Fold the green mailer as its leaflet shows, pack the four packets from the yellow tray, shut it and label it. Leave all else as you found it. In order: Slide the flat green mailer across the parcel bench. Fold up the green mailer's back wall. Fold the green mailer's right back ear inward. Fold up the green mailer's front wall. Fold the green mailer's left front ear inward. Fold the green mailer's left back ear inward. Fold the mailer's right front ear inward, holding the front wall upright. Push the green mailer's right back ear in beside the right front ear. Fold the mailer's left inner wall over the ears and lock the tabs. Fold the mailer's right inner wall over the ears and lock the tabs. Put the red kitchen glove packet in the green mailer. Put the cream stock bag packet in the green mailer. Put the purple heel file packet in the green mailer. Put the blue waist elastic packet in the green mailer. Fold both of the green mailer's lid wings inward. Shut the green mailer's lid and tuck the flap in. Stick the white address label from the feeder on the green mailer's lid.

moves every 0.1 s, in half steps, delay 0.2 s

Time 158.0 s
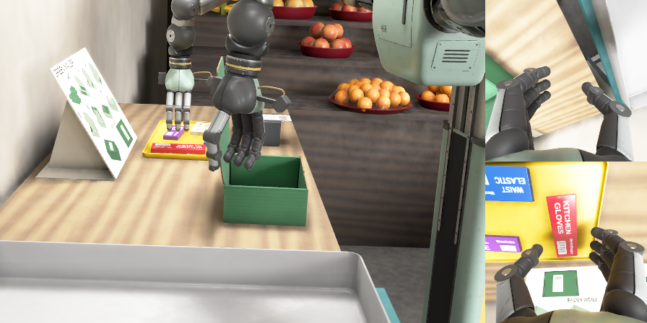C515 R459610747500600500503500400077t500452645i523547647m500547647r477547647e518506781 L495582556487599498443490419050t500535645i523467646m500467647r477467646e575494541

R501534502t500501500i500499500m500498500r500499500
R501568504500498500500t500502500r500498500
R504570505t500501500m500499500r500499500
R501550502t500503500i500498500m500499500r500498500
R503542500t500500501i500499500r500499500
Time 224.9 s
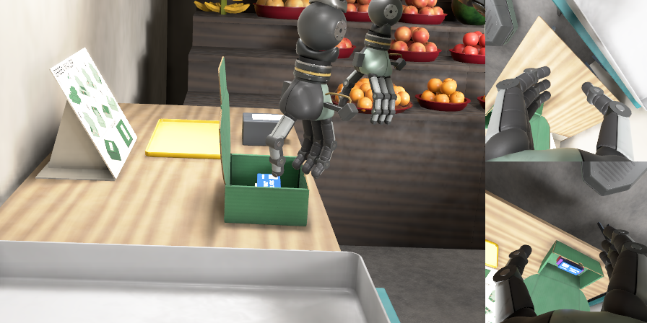C515 R571583677486599500556508418114t500433645i523565647m500565647r477565647e587479742 L523582548486599501426490433050t500535645i523467646m500467647r477467646e597494516

R452488523497474502500t500501500i500498500m500498500r500498500 L497484555504526502500t500498500i500501500m500502500r500502500
R402478544495448504500t500505500i500495500m500495500r500495500 L492472607509552505500t500495500i500505500m500505500r500505500
R380476558494440505500t500508500i500492500m500492500r500492500e537518560 L489466633509562508500
R380476558493438508500t500510500i500490500m500490500r500490500e529512541 L487468629510562510500i500501500m500502500r500501500
R379474554494436512500t500509500i500489500m500489500r500489500e517512525 L472468621510556510500t500489498i500505499m500505499r500505499
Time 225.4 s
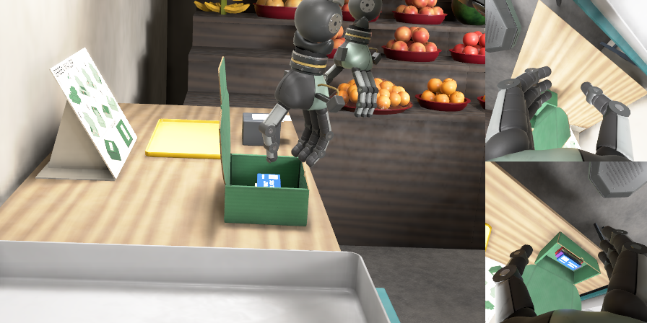C515 R554580684485599493578507438105t500437645i523560647m500560647r477560647e593482752 L521577567485598510410490458044t500532645i523470646m500470647r477470646e593491521

R383474545496438511500t500507500i500489500m500489500r500489500e502506506 L456470606506548508500t500499500i500501500m500501500r500501500
R381474532497446510500t500506500i500489500m500489500r500489500e481500479 L434472587505536503500t500494499i500504500m500504500r500504500
R381474514497454510500t500507500i500489500m500488500r500489500e463496456 L415474566502522499500t500503501i500499501m500499501r500499501
R389476491498466504500t500508500i500488500m500488500r500489500 L404474552500516497500m500499500
R398476473500478500500t500509500i500488500m500488500r500488500 L409478543499512496500r500499500
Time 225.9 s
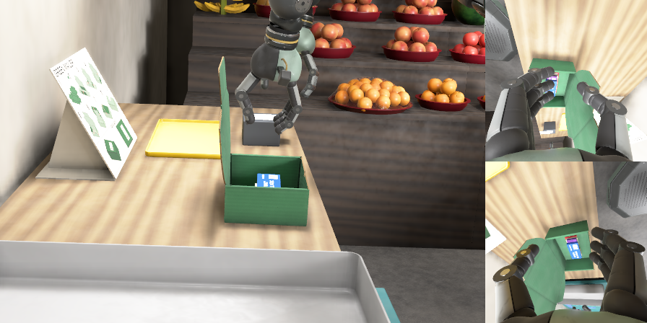C515 R518573695485597480598513487075t500448645i523542647m500541647r477542647e592483751 L504569595488597521401488497036t500527644i523473647m500473647r477473647e579487540

R402476459502486499500t500510500i500488500m500489500r500488500 L441484526
R408476457503490498500t500510500i500495500m500495500r500495500
R445480469502494499500t500509500i500495500m500495500r500495500
R482488484t500510500 L505496494501500502500
Rt500507500i500499500m500499500r500499500
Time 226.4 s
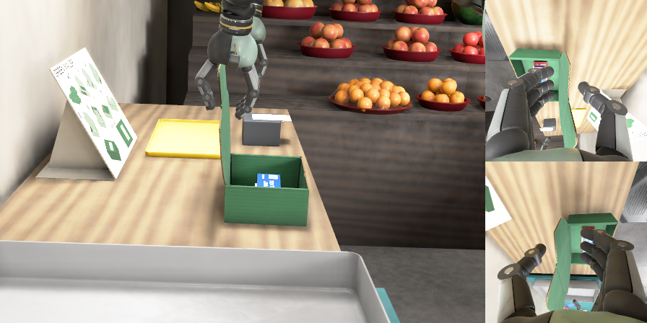C515 R497568687490597479600510499053t500460645i523531647m500530647r477531647e577483726 L493567600490597521401490501039t500529645i523472647m500472647r477472647e572487558

Rt500503500i500497500m500497500r500497500
Rt500501500i500499500m500499500r500499500
Rt500504500
Ri500499500m500499500r500499500 L503500498
Rt500508498i500497499m500497499r500497499 L505500496
